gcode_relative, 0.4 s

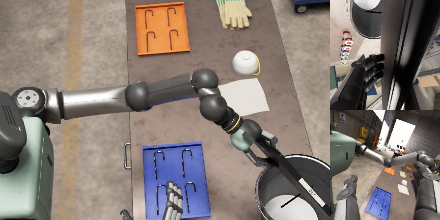R 439 -155 576, -20 98 -7, 89 21 41, 126, tips 0 -75 145, 23 74 147, 0 74 147, -23 74 147. L 792 -7 476, 69 -44 -57, 71 54 45, 0, tips 0 7 144, 23 -8 146, 0 -8 146, -23 -8 147. Camera 502 -667 1738, 0 56 -83, 100 -7 -5

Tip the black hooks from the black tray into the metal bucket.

T1 G91 G1 X0.0 Y-0.1 Z0.0
T2 G91 G1 X10.1 Y1.2 Z3.0 A-11.4 B7.3 C8.2 S0.0
